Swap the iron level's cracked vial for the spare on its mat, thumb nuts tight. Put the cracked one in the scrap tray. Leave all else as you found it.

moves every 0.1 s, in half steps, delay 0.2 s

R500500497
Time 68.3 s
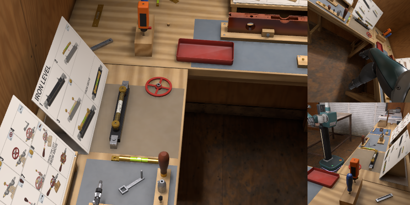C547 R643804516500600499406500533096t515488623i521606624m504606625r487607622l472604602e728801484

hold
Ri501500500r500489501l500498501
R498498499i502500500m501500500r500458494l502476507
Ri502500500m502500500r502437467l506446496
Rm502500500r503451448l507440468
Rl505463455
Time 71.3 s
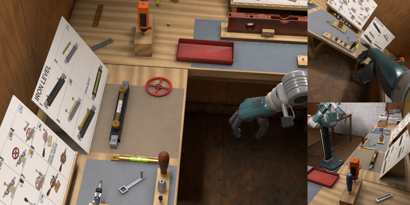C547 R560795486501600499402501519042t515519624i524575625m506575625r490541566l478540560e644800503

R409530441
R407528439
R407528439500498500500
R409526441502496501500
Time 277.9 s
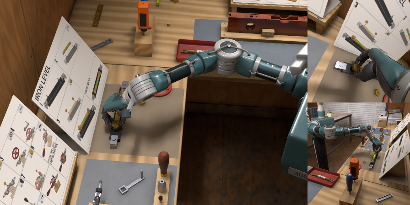C547 R459844541500600500406500534023t511527624i525565626m506564625r490541558l478539553e556798575

R503500500500410500500t503496500l501500503
R501500498500408500500t503506500i499493499m500496500r500499508l501500506
R500500497500408500500t502506500i500493499m500496500
R501500498500428500500t501506500i500494500m500496500
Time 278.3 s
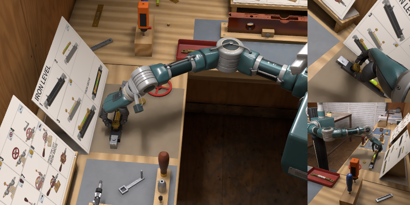C547 R460845541500600500400500490032t513523624i524570626m506569625r490541560l479539555e558801581

R503500497500460500500t501500500i499500500m500496500r500500501
R504500498500502500500e500494503
R503500497500542500500t500510497i499493498m500497498r500500499l500500499
R504498498500572500500t501520494i499488497m500493497r500500497l500500497
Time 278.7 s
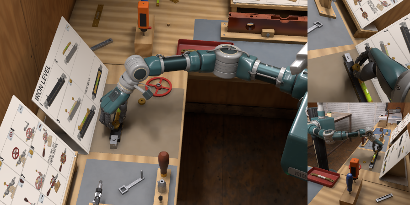C547 R459844541500600500416500445023t516527625i524565626m506564625r490540566l479539559e557806578

R503498497500584500500t502528490i498484495m500488495
R501498498502588501500t504519494i498488496m500491496r500500497l501500497
R500498500502588501500t506519494m499490495r500500497
R500496500502572501500t509522493i497488496m499488495r500500497l501501498
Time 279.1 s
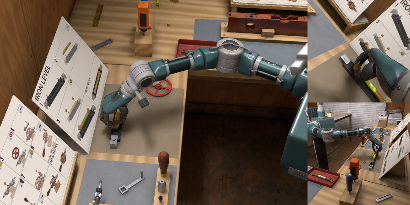C547 R460845540501600500402501482019t512530624i525564626m506564625r490540564l479539557e559801581

R500496500499540502500t510525491i497487496m499487495r500500497l500500498
Rt512526490i497486495r500500497l500500498
R503498497t512527490m500490496l500500498
Rm500491496r500501498l500501498
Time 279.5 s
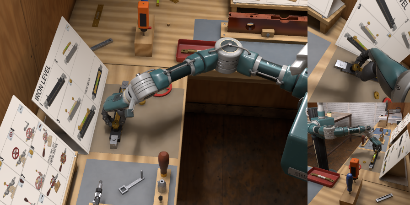C547 R459845541500600500404500528017t510530624i525563625m506562624r490540560l479540554e556797577

hold
Rt513526490i496485495l500501499
Rr499501499l500501499
R500498494
R499500492t514527489i496484494r500501499
hold
